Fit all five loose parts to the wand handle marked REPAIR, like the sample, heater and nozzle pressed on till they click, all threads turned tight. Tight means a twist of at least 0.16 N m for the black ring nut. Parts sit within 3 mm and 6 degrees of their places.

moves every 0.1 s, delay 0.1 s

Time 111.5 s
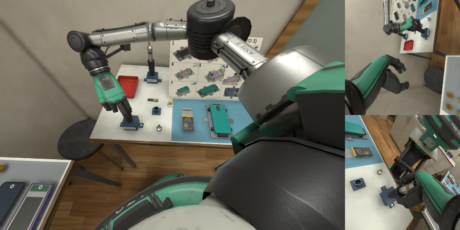C556 R461593319500600501545500411028t515525624i524568625m506569625r490540561l479540555e525528328 L381546278471591531429501430033t515477624i524430625m506429625r490460566l479461559e387528170 E468551

R502501500500557501500
R502501499500557501500r500501498l500501498e553495506
R502501499500557502500
R502501499500557502500e550487498
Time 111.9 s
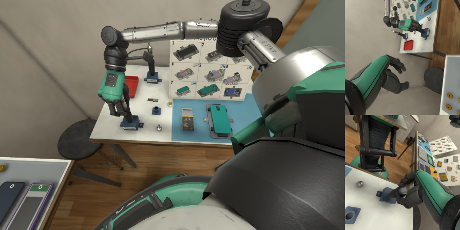C556 R461593319501600500468501405028t514525624i524568626m506569625r490540558l479540553e545527332 L381546278471591531429501430033t515477624i524430625m506429625r490460566l479461559e387528170 E468551

R502501499501556502500t504512498r500501499l500501498
R502501499501549501500e526474494
R501501499501540501500e513469494
R501502500501536501500t504512497r499501499
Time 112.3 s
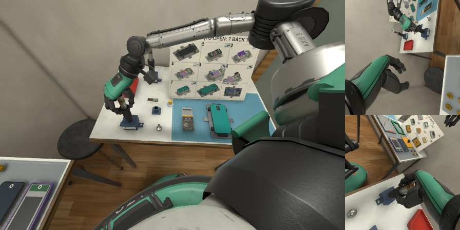C556 R461592319500600500412500453028t514526624i524568626m506569625r490541557l478542551e561519330 L382545278471591531429501430033t515477624i524430625m506429625r490460566l479461559e387528171 E468551

R502502499501534500500e502476495
R502502499500532500500 Le501497499
R501501499500532501500
R501502499501533501500
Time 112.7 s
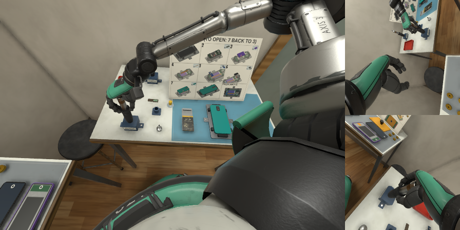C555 R461594319500600500400500499028t515526624i524569626m506569625r490542556l478542551e562511329 L381546278471590531429501430033t515477624i524430625m506429625r490460566l479461559e387528170 E468551

R500500499501539500500
R500501499501546500500
R499500499501552501500e465507505
R499500499502555501500
